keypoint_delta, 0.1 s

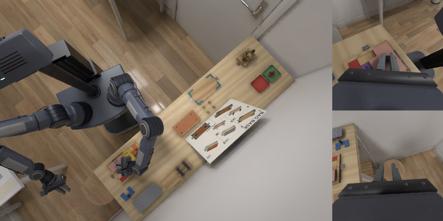R -585 1143 -367, 35 67 -65, -88 0 -47, 21. L -304 1217 -231, -75 66 -5, -7 0 100, 12. Base. Camera 1256, 1 100 10, 100 -1 0

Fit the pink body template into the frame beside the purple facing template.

R500500500 L500502500500499488499500511 B500500500
